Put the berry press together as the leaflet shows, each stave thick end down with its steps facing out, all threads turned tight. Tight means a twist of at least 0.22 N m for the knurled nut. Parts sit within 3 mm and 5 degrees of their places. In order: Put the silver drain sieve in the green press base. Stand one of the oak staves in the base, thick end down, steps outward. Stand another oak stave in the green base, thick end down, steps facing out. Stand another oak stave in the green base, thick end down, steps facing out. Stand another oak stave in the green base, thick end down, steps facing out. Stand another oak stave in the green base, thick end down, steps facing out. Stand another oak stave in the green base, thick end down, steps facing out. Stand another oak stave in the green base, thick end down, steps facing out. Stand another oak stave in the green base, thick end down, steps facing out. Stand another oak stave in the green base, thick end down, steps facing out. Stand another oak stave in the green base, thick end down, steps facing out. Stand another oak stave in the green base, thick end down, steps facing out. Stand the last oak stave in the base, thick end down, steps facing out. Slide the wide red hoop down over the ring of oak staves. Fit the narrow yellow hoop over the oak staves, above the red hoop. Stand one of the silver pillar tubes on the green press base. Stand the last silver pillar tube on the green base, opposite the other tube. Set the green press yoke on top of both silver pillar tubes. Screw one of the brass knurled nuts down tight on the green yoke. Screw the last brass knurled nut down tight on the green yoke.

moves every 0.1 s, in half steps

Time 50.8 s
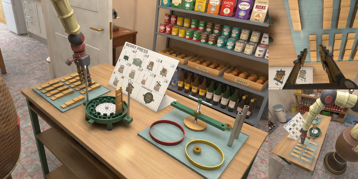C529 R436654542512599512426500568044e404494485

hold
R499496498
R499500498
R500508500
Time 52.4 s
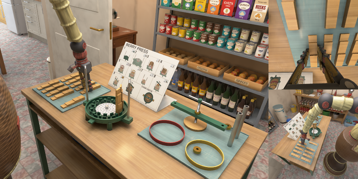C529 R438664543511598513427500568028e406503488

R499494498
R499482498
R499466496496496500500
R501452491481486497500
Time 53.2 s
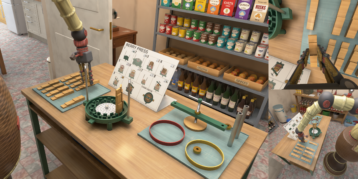C529 R440651540516597483412522542028e401500490

R519470471439456492500
R518472469439454492500
R517474467439454492500
R519478467438454490500
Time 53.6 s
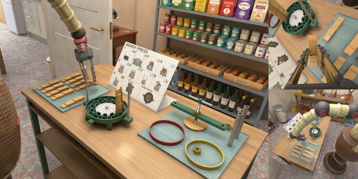C529 R444645534532581450406535497028e396513498

R521482466438454490500
R521484466441454491500
R521486466441454491500
R522490463439452492500
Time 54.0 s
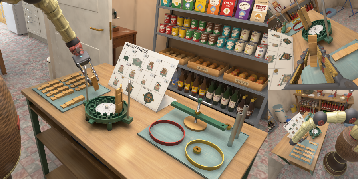C529 R449642527556552435417528451028e390527503

R523498465439454492500
R520512469443456492500
R516522474451462491500
R511524483467474493500
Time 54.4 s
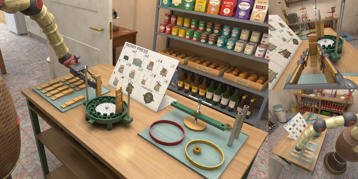C529 R454645521578522441439505421028e386541505

R505522490484486498500
R500512496
hold
hold
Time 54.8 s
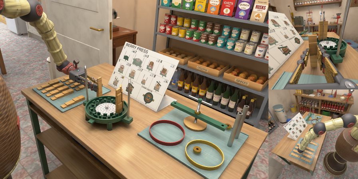C529 R455648520581517445444500417028e385545505

hold
R499502496
R499508496
R499510496
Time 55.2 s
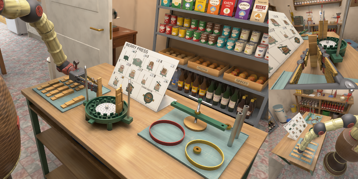C529 R455649520581517444444500417028e385547505

R499510496500500500513
hold
R499498498
hold
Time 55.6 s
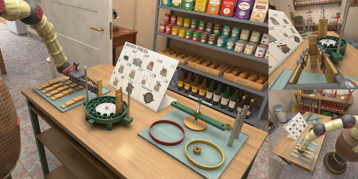C529 R455651520581517444444500417033e385549505

hold
hold
R497494497
R489494504
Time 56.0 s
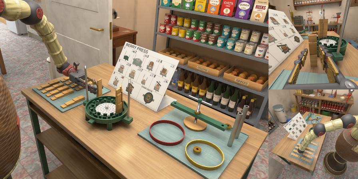C529 R455651520581517444444500417041e385549505

R478490511502502499500
R468484517509506501500
R462476519517514504500
R467464515531526507500
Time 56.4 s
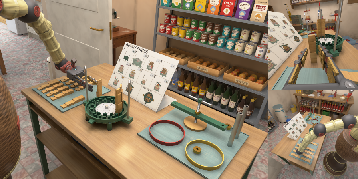C529 R448649524578522442439504421041e382546506

R477458507544538508500
R487452501553546509500
R494452496554548511483
R502454493554548511500
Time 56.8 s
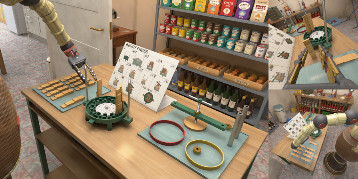C529 R445640526556549434418524448041e388525503

R506456489554548511500
R510458487555548513500
R516460487556548512500
R522464485556548510500
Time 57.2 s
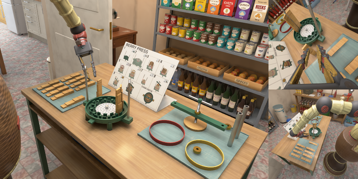C529 R447632524530578445405530491024e398501493

R525468482554546511500
R528472478554546511500
R532478479554546511500
R534490478552544512500
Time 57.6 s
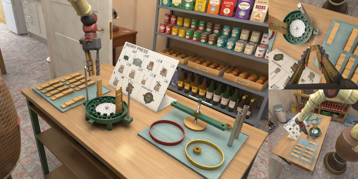C529 R453627520509596475408517534024e409482476

R534502478547540511500
R525510482533528508500
R515510488519516503500
R507506495
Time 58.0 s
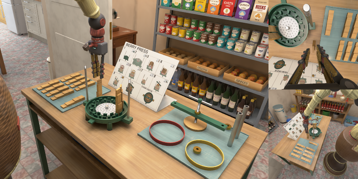C529 R459629517500600499417501556024e416478466

hold
R499496496502500499500
hold
hold
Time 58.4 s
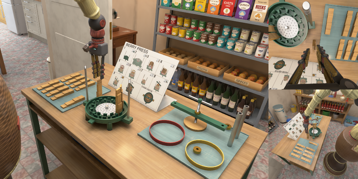C529 R459629517500600500417500556024e416477465

Re514506514
hold
R499504498
R497510499
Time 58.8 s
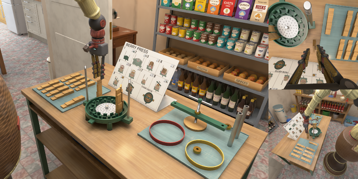C529 R459630517500600500417500556024e417477466

R495518498
R497528497
R497530499
R499522498
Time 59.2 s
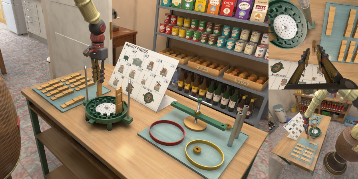C529 R459636517500600500417500556024e418482468

R499508498500500500476
R499500496
hold
hold
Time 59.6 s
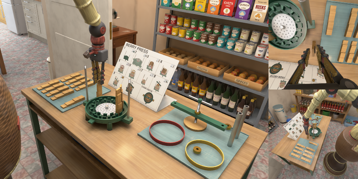C529 R459638517500600500417500556024e418483469

hold
hold
hold
hold
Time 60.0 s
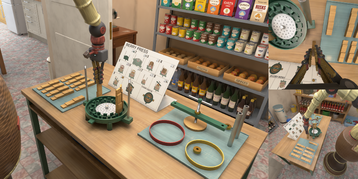C529 R459638517500600500417500556008e418483469

hold
hold
R499490496
R499478496
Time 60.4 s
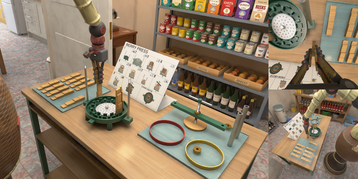C529 R459637517500600500417500556007e418482469

R506458493502514499500
R517438489502540499500
R527426481502566499500
R534428472500588500500
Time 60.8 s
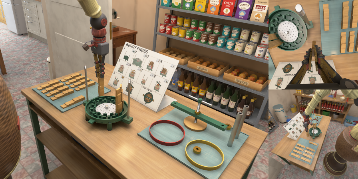C529 R463626515501600501437500577007e417475463

R542436464500600500500
R544444459501602497500
R546456454500604496500
R546466448499604496500
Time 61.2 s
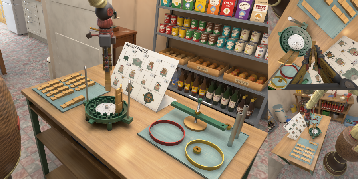C529 R472614507503600500509500600007e418468455

R548478442499602498500
R549492438499602498500
R547510439497592499500
R540522448497574497500
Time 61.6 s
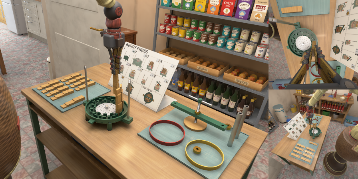C529 R483613495502600497574500567007e423468449

R527526464499550496500
R510522481499522498500
R501516491
R499508496
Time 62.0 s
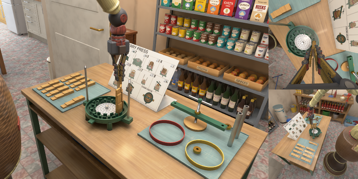C529 R487619490502600495588500548007e427472449

hold
hold
hold
R499500496500502500500
R499502492
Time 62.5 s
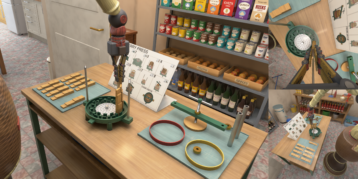C529 R487619490503600495588500548007e427473449

R500504489
R499504492
R499504496
R499504498
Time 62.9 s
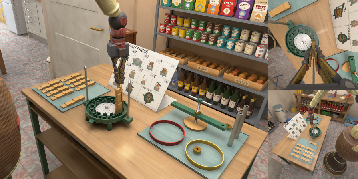C529 R487621489502600495588500548007e428473449

R499504498
R499504496
R499496496
hold
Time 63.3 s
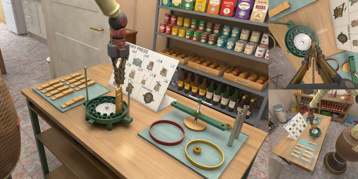C529 R487622489503600495588500548007e428474449

hold
hold
hold
hold
R496496501
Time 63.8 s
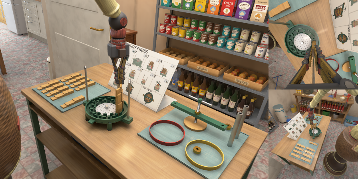C529 R487622489503600495588500548007e428474449

R495496504
hold
R497498499
R499502496
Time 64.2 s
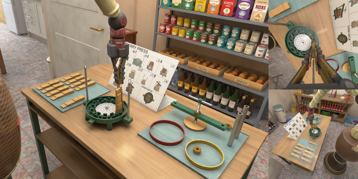C529 R487622490503600494588500548007e428474450

R499506496
hold
hold
hold
R500498496504500500500
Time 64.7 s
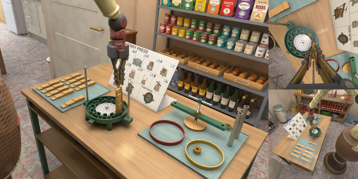C529 R487623489503600494588500548007e428475450

R502500493
R501504491505500502500
R503506490506500504500
R503504490505500502500
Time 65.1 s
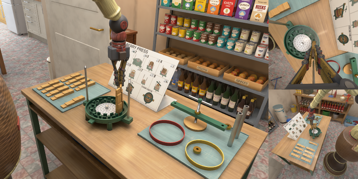C529 R487625488501600498588500548007e430475448

R501502491503500501512
hold
hold
hold
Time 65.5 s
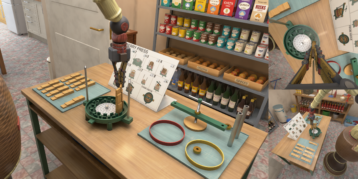C529 R488625488500600499588500548007e431475448

hold
hold
hold
hold
R499494498
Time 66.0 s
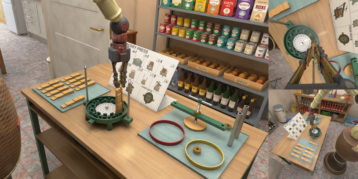C529 R488625487500600499588500548019e431475448

R499484498
R499472498502500499525
R495460504502498499500
R488452513500494500500
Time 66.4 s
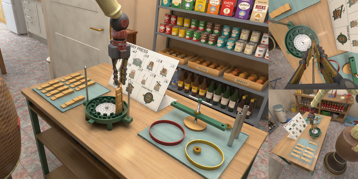C529 R488621488501600500588499548019e429472447

R470454538498482501500
R450464558497468499500
R426480568497454497500
R406496567497442497500
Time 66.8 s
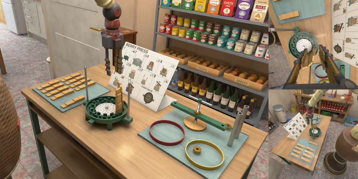C529 R477613500502600498574499567044e420468452

R395514556497436497500
R392526547496432495500
R392540536498430494500
R392546532500430494500
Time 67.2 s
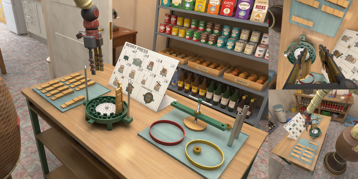C529 R454619511508600497532500595044e408467461

R392550525500428496500
R393554523500428496500
R394558520502430495500
R393562516502430495500
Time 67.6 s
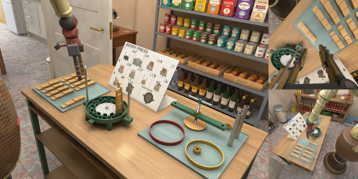C529 R430632517512599502478500598044e397471469

R394564514502432495500
R396566513503438497500
R406564511504448499500
R417558509504458499500
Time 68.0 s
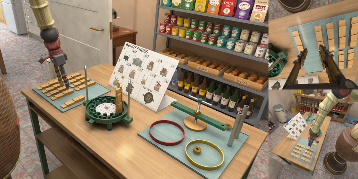C529 R408646521513599509436501577044e387480477

R443542503504474499500
R468526500504488500500
R487510499
R497502497
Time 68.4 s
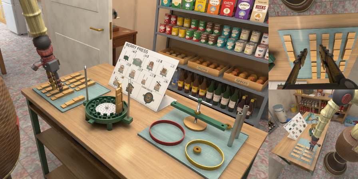C529 R400653522512598513426500568044e381486477

hold
hold
R499508498
R501520497
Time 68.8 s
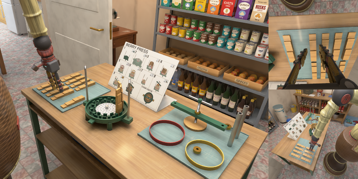C529 R400655522512598513427500568044e382487478

R504532499
R503534503
R503530501
R502518499500500500474
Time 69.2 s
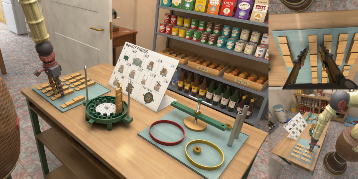C529 R401662522511599513427500568044e383495479

R499506498
hold
hold
hold
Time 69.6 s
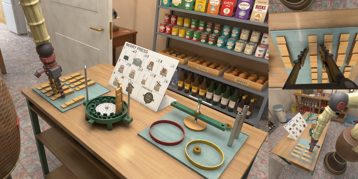C529 R401664523511599512427500568042e383496480

hold
hold
hold
hold
